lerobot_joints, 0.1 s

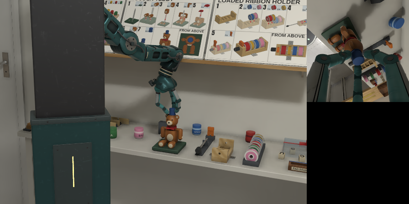R joints 67 42 42 11 -104 28, 283 -473 174, -2 -30 -95, -8 -95 30, 33, tips 0 -25 153, 21 12 153, -21 12 152. Torso joints 832. Base. Camera -1352 99 641, 93 -28 -24, -28 -96 2
{"j1.pos": 66.8, "j2.pos": 42.3, "j3.pos": 41.9, "j4.pos": 11.0, "j5.pos": -104.0, "j6.pos": 28.5, "grip.pos": 22, "thumb_x.pos": 0.0, "thumb_y.pos": -24.6, "thumb_z.pos": 152.5, "index_x.pos": 21.5, "index_y.pos": 12.4, "index_z.pos": 152.6, "middle_x.pos": -21.4, "middle_y.pos": 12.4, "middle_z.pos": 152.5, "t1.pos": 831.7, "forward.pos": 0.0, "left.pos": 0.0, "turn_left.pos": 0.0}

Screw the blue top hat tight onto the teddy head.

{"j1.pos": 66.6, "j2.pos": 42.5, "j3.pos": 41.7, "j4.pos": -0.3, "j5.pos": -106.7, "j6.pos": -0.6, "grip.pos": 22, "thumb_x.pos": 0.0, "thumb_y.pos": -24.7, "thumb_z.pos": 152.8, "index_x.pos": 21.7, "index_y.pos": 12.4, "index_z.pos": 152.8, "middle_x.pos": -21.3, "middle_y.pos": 12.7, "middle_z.pos": 152.8, "t1.pos": 831.7, "forward.pos": -0.1, "left.pos": 0.0, "turn_left.pos": 0.0}
